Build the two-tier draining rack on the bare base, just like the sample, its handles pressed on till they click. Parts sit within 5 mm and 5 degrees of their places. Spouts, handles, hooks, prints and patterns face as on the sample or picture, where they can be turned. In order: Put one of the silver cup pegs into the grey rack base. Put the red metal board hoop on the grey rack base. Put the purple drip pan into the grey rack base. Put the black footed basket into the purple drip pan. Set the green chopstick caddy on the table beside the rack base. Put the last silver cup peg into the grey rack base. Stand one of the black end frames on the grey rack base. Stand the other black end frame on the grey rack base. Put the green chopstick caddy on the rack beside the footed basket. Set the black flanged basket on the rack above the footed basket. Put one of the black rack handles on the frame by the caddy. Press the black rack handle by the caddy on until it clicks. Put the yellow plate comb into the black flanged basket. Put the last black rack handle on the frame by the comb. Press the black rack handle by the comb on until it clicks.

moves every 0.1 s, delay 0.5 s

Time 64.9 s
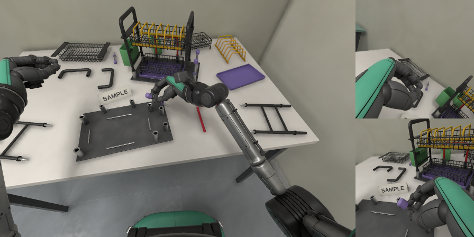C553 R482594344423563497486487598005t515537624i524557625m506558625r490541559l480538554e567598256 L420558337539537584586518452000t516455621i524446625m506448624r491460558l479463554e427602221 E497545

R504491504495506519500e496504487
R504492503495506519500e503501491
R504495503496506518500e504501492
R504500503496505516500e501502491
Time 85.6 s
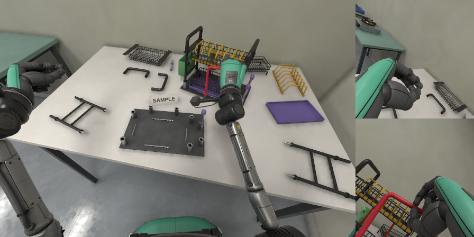C551 R546580374523547585504412547000t518537606i519556608m506544565r490541559l478538554e556604243 L420559341539537584586518452000t516455621i524446625m506448624r491460558l479463554e447605231 E497545

B508492567
B507493559
B506494550
B504496541
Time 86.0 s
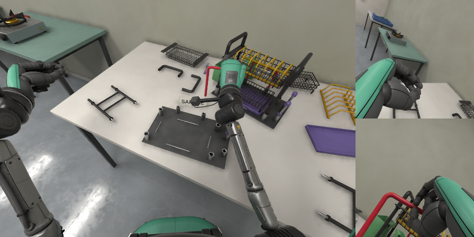C551 R546581374523547585504412547000t518537606i519556608m506544565r490541559l478538554e556604240 L420559341539537584586519452000t516455621i524446625m506448624r491460558l479463554e446605232 E497545

B503497530
B502498518
B501499508
hold
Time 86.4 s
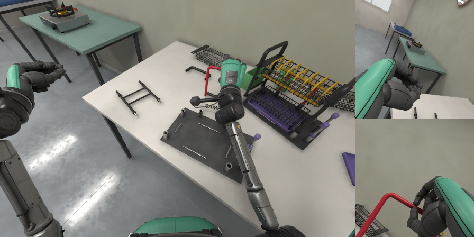C551 R546580374523547585504412547000t518537606i519556608m506544565r490541559l478538554e556604241 L420559341539537584586519452000t516455621i524446625m506448624r491460558l479463554e447605231 E497545

hold
R501499499
R508500498501501500500e510500499
R518500496502502499500e522499497
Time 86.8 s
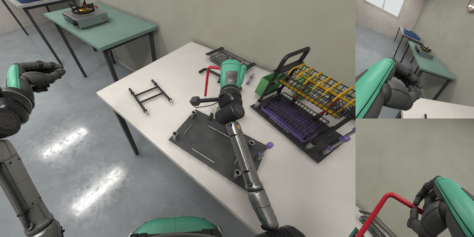C551 R546580374523547585504412547000t518537606i519556608m506544565r490541559l478538554e556604242 L420559341539537584586519452000t516455621i524446625m506448624r491460558l479463554e447605231 E497545

R531501492503504499500e537497494
R541501489505505499500e539496489
R547502484507508498500e527498482
R545503479509510498500e516499477
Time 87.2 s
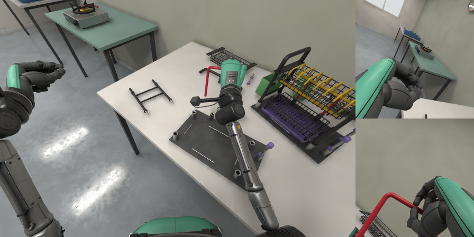C551 R548580373523546585504412547000t518537606i519556608m506544565r490541559l478538554e557604242 L420559341539537584586518452000t516455621i524446625m506448624r491460558l479463554e447605231 E497545

R530504474511512497500e511499478
R511504470512513497500e505499482
R485505469512513497500
R466505471511513498500
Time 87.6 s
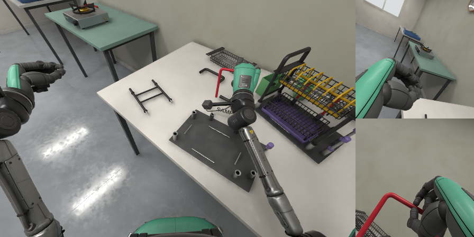C551 R563581369531540586506409540000t518537606i519556608m506544565r490541559l478538554e570603238 L420559341539537584586519452000t516455621i524446625m506448624r491460558l479463554e447605231 E497545

R457508477509510498500e483504504
R460511483506507498500e488502508
R475515490503504499500e494501507
R489516496e495500504
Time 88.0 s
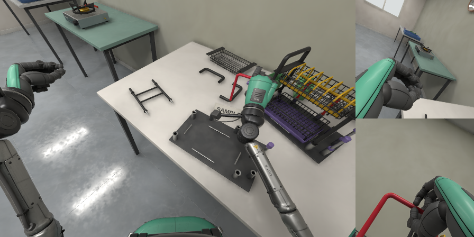C551 R570582357547525585507403525000t518537606i519556608m506544565r490541559l478538554e572603230 L420559341539537584586519452000t516455621i524446625m506448624r491460558l479463554e447605231 E497545

R498512500
hold
hold
hold
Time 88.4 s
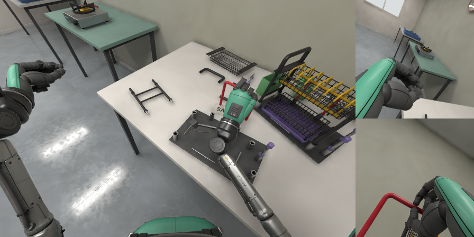C551 R556586350556516581506401515000t518537606i519556608m506544565r490541559l478538554e567604231 L420559341539537584586519452000t516455621i524446625m506448624r491460558l479463554e447605231 E497545

R499495499498498502500
R499490499496496504500
R499488499494494506500e505499492
R498490499493493507500e506499492
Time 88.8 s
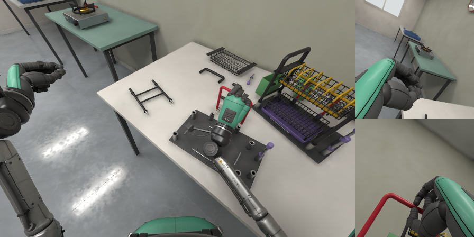C551 R555589350556516581506401515000t518537606i519556608m506544565r490541559l478538554e567604232 L420559341539537584586519452000t516455621i524446625m506448624r491460558l479463554e447605231 E497545

R499501499495495505500
R499512499
R500513500
hold
